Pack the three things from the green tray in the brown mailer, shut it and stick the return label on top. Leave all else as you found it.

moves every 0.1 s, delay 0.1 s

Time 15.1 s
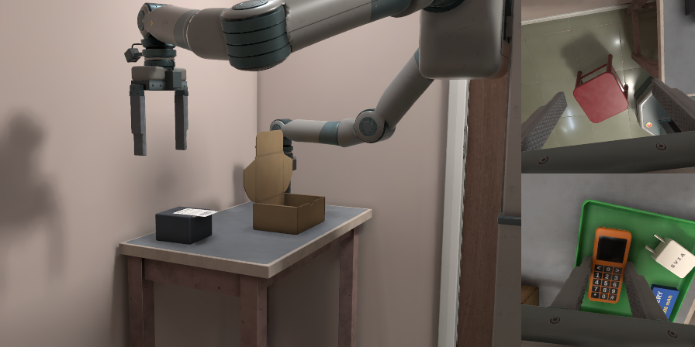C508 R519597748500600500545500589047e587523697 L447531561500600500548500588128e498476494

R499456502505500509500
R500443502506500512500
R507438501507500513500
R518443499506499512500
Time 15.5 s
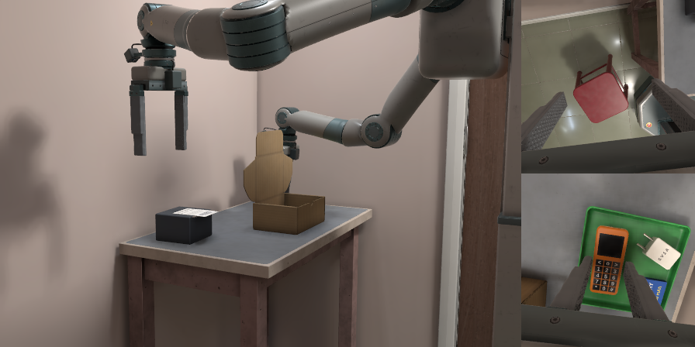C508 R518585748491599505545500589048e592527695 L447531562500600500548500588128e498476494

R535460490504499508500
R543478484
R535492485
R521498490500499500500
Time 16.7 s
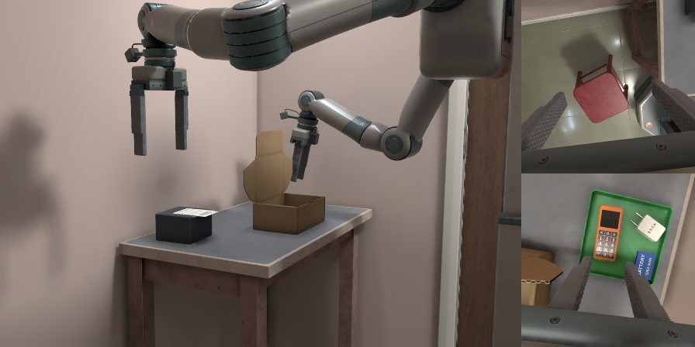C508 R529572744484598509544499590062e606535690 L447531561500600500548500588128e498476494

R466514515492501486500
R471522513493501487500
R481527509
R492523504498500496500
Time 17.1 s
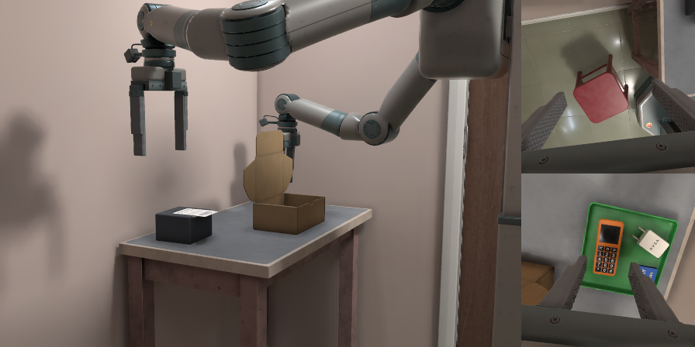C508 R519577749498600501545500589063e591525698 L446531562500600500548500588128e498476494

R499515501
hold
hold
hold
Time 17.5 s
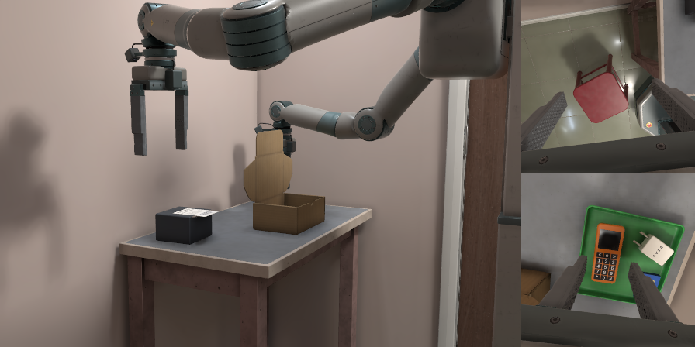C508 R518582749500600500544500590063e587522699 L447531561500600500548500588128e498476494

hold
hold
hold
R501507500
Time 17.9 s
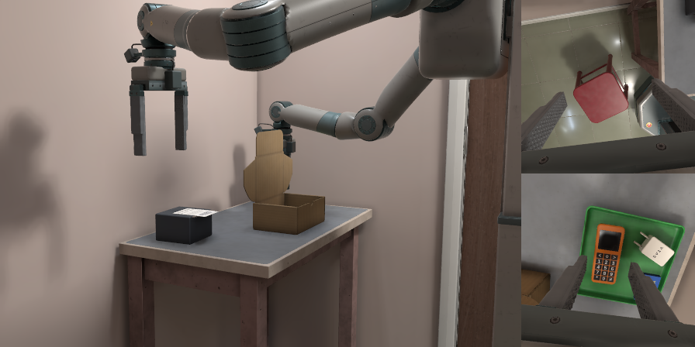C508 R518582749500600500544500590063e587522699 L446531561500600500548500588128e498476494

R501516500500500500497
R501524500
R500527501
R501526500
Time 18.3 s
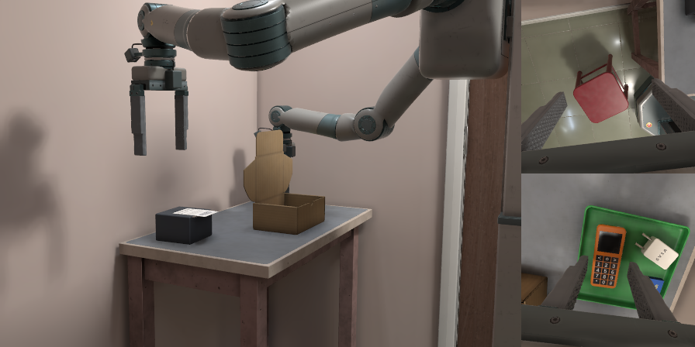C508 R518587749500600500544500590060e587522699 L447531561500600500548500588128e498476494

R501523500
R502520500
R502518500
R502512500
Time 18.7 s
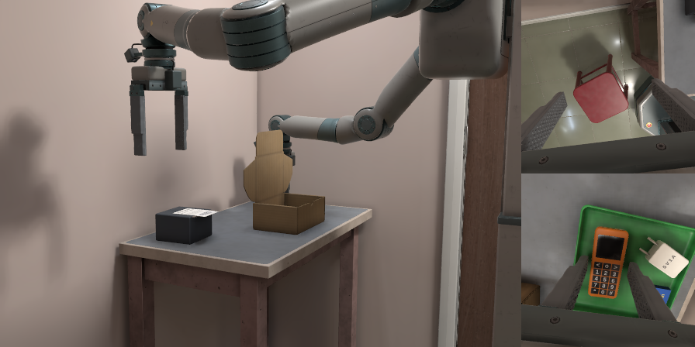C508 R518595749500600500544500590060e587522699 L447531561500600500548500588128e498476494

hold
R501502500
hold
R501500500500500500483
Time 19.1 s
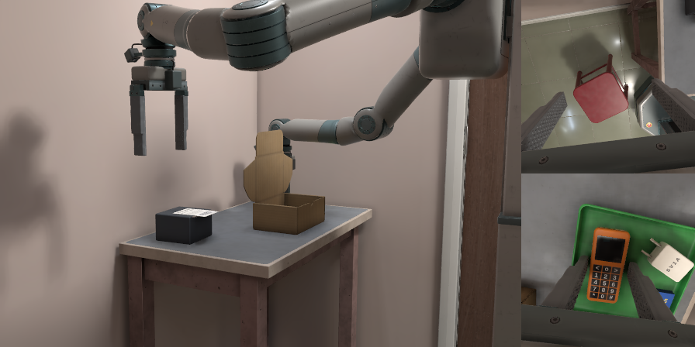C508 R518597749500600500544500590060e587521699 L447531561500600500548500588128e498476494

hold
hold
hold
hold
hold
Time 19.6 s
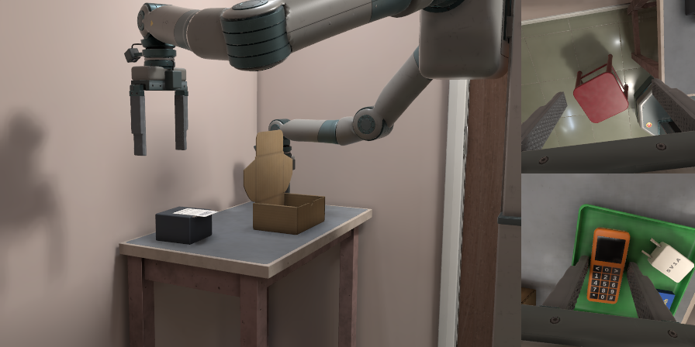C508 R518597749500600500544500590047e586521699 L447531561500600500548500588128e498476494

hold
hold
R502499500500500500494
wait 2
R500487501502500503500
R499473501503500506500
R498453502505500510500
R500440501506500512500
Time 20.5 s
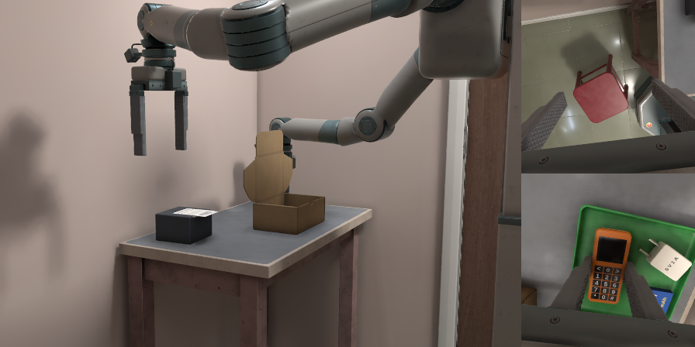C508 R518595750498600501544500590047e588523698 L446531562500600500548500588128e498476494

R511438499507500513500
R524445494506501511500
R542462484504501508500
R555479474
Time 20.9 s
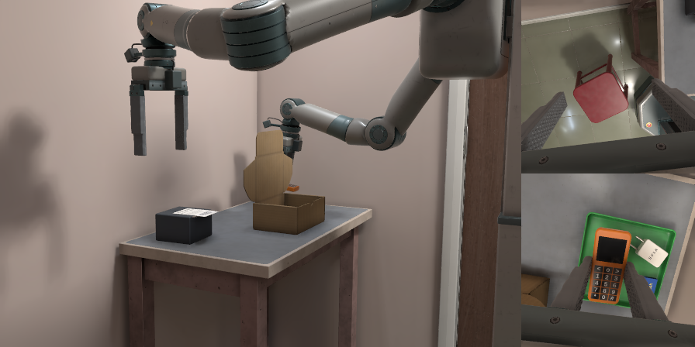C508 R519577749485599509545499589047e597529694 L447531561500600500548500588128e498476494

R563491465500501501500
R564497458e549527465
R559499450499501499500e545525459
R548501443499502499500
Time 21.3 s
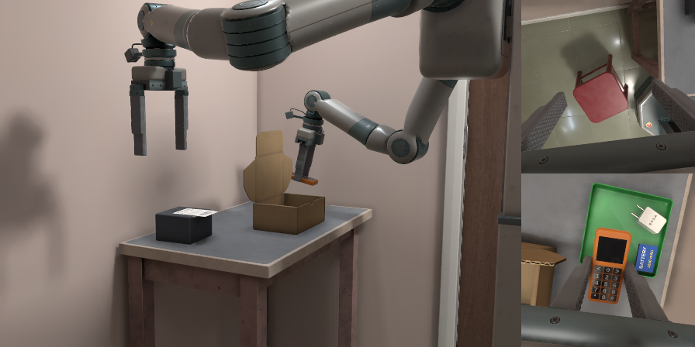C508 R536572740481598511546499589047e612539686 L447531561500600500548500588128e498476494

R525501436
R501501433499502500500
R478501434
R463500437499501500500
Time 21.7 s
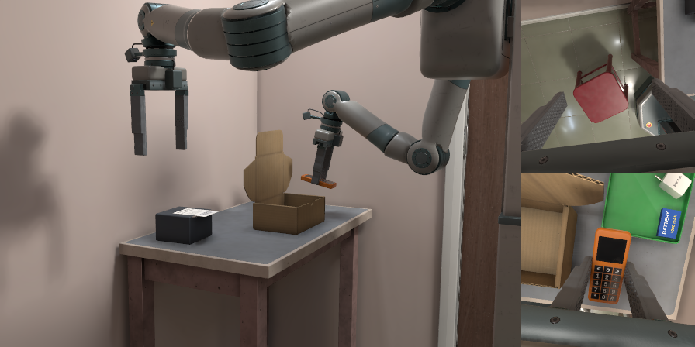C508 R546572722482598511547499588047e621544672 L447531561500600500548500588128e498476494

R455500441499501500500
R453499446
R460499454
R468498464500501501500
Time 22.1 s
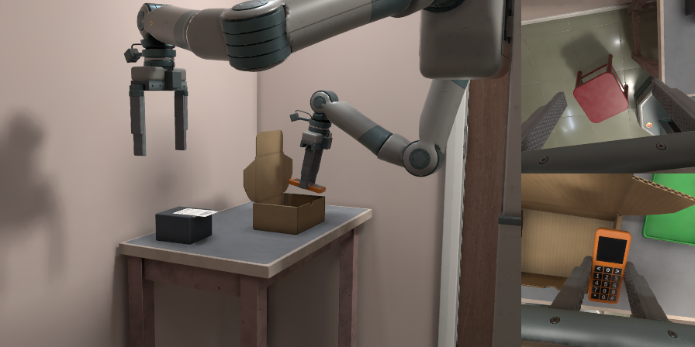C508 R534572703482598510549500587047e613544661 L446531561500600500548500588128e497477495

R481499477
hold
hold
hold
